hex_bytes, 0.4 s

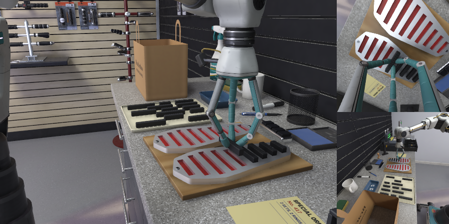R 135 262 554, 0 100 0, 92 0 39, 14, tips 0 -12 200, 11 8 200, -12 8 200. Base. Camera 323, 0 33 94, 100 1 0

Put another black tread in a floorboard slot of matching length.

7EE8028617FC7FD824FF2800800800800800800800800800800800800
